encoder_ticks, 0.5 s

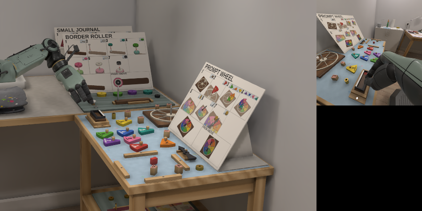R joints -46 6 95 -47 -100 131, 521 201 89, 51 7 -85, 12 -99 -1, 0, tips 20 47 148, 23 61 150, 8 52 88, -13 49 78. Torso joints 735. Base. Camera 226 -1812 690, 27 92 -29, 96 -27 4
1522,2114,3130,1510,905,3534,0,20,47,148,23,61,150,8,52,88,-13,49,78,735,0,0,2048

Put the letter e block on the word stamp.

1516,2114,3116,1515,900,3552,0,20,49,148,23,61,149,8,52,84,-13,49,75,735,0,0,2048
